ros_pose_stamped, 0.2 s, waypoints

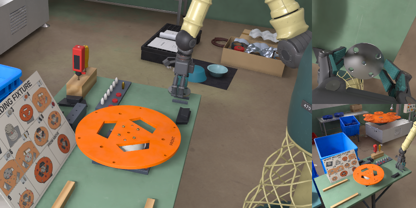R 433 -479 72, 0 0 -100, -65 -76 0, 98. Base. Camera 1308 812 911, -44 -74 -51, -88 46 9
pose: {position: {x: 0.4332, y: -0.4790, z: 0.0715}, orientation: {x: -0.937, y: 0.348, z: -0.001, w: 0.001}}
gripper: {position: 0.0983}
base: {forward: 0.0000, left: 0.0000, turn_left: 0.000}

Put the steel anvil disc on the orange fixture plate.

pose: {position: {x: 0.4752, y: -0.4504, z: 0.0907}, orientation: {x: -0.938, y: 0.348, z: -0.002, w: 0.003}}
gripper: {position: 0.0886}
base: {forward: -0.0001, left: 0.0000, turn_left: 0.000}
